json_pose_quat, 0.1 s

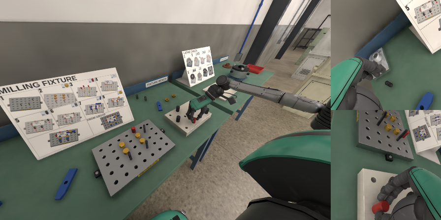R 421 -384 64, -1 0 -100, 26 97 0, 16, tips 15 31 125, 24 61 126, 7 62 126, -10 40 67, -21 39 60. L 385 424 178, 1 -1 -100, -98 -17 -1, 96, tips 15 12 123, 21 -106 124, 4 -106 125, -13 -107 122, -28 -104 102. Base. Head -26 35. Camera 120 -39 477, 67 -36 -65, -44 -90 4
{"right": {"position": [0.421, -0.384, 0.064], "rotation": [0.003, -0.129, -0.992, -0.001], "gripper": 0.016, "thumb": [0.015, 0.031, 0.125], "index": [0.024, 0.061, 0.126], "middle": [0.007, 0.062, 0.126], "ring": [-0.010, 0.040, 0.067], "little": [-0.021, 0.039, 0.060]}, "left": {"position": [0.385, 0.424, 0.178], "rotation": [0.001, 0.766, -0.643, 0.006], "gripper": 0.096, "thumb": [0.015, 0.012, 0.123], "index": [0.021, -0.106, 0.124], "middle": [0.004, -0.106, 0.125], "ring": [-0.013, -0.107, 0.122], "little": [-0.028, -0.104, 0.102]}, "base": [0.000, 0.000, 0.000], "head": [-0.462, 0.619]}

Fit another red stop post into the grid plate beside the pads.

{"right": {"gripper": 0.000, "thumb": [0.015, 0.031, 0.124], "index": [0.024, 0.054, 0.126], "middle": [0.007, 0.061, 0.126]}, "base": [0.000, 0.000, -0.001]}
